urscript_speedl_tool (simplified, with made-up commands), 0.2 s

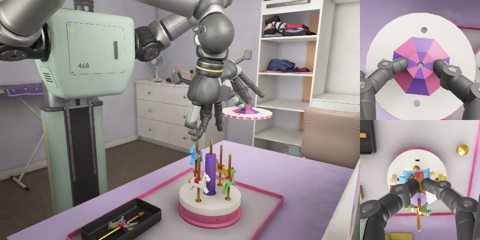R 41 176 610, -14 98 17, 55 -6 83, 1, tips 0 -10 144, 23 83 143, 0 9 146, -23 84 143. L 195 131 775, 49 82 -30, -58 5 -81, 26, tips 0 24 145, 23 -89 140, 0 -21 146, -23 -77 145. Camera 373, 0 23 97, 100 0 0

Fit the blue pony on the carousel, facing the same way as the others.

right: speedl(in_tool([0.011, -0.002, 0.037, -0.10, -0.01, 0.10]), a=5)
right: rq_move(255)
right: set_thumb([0.000, 0.000, 0.000])
right: set_index([0.000, 0.000, 0.000])
right: set_middle([0.000, 0.000, 0.000])
right: set_ring([0.000, 0.000, 0.000])
left: speedl(in_tool([0.000, -0.002, 0.001, 0.00, 0.00, 0.00]), a=5)
left: rq_move(232)
left: set_thumb([0.000, 0.000, 0.000])
left: set_index([0.000, 0.000, 0.000])
left: set_middle([0.000, 0.000, 0.000])
left: set_ring([0.000, 0.000, 0.000])
